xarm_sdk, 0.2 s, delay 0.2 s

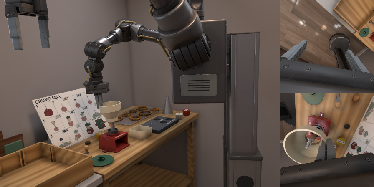R 534 -189 219, -6 0 -100, 100 3 -6, 3. L 463 429 546, 0 0 -100, 0 -100 0, 110. Base. Camera 57 1052 539, 20 -96 -20, -98 -19 -6
right.set_servo_cartesian([533.5, -189.2, 219.5, -176.8, -0.1, 91.9])
right.set_gripper_position(20)
left.set_servo_cartesian([462.7, 429.3, 545.5, 180.0, 0.0, 0.1])
left.set_gripper_position(850)
base.move(0.0, 0.0, 0.0)

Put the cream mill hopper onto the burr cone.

right.set_servo_cartesian([535.5, -189.3, 175.5, -175.8, -0.2, 91.9])
right.set_gripper_position(0)
left.set_servo_cartesian([462.1, 428.8, 545.9, 180.0, 0.0, 0.1])
